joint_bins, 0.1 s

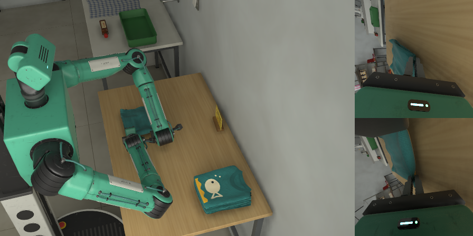R joints 51 6 -99 95 41 -27 102, 370 265 21, 1 82 -57, -1 -57 -82, 7. L joints 79 21 -126 94 67 -107 -97, 505 267 22, 0 82 -57, 0 -57 -82, 7. Torso joints 676. Base. Camera 265 -1108 1438, 18 70 -69, 96 -27 -3

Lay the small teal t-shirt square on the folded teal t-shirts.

131 128 127 130 127 127 132 13 130 130 129 130 129 128 127 11 128 128 128 128
